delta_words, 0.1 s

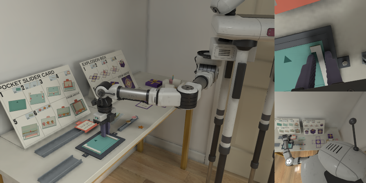R -143 632 1013, -1 100 0, 55 0 84, 18. Base. Camera 1451, 1 38 93, 100 -1 0

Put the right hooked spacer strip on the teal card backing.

R right 3 up 6 near 1 tipaway 0 B500500500
